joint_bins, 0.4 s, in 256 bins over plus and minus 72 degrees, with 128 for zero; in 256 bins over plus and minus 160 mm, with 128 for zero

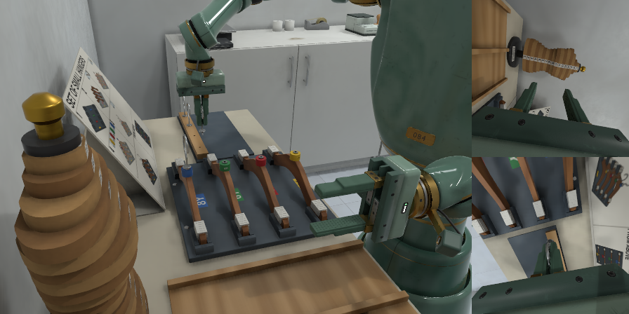R joints 82 74 -94 105 107 -89 -10, 419 -416 115, 1 0 -100, 92 -39 1, 3. L joints 38 37 -68 111 -34 -52 15, 540 78 189, 93 -36 0, 0 0 100, 52. Torso joints 354. Base. Camera 869 322 487, -53 -70 -49, -80 60 0

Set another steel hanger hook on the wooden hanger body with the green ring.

142 106 123 131 137 116 162 1 128 128 128 128 129 128 128 121 127 128 128 128
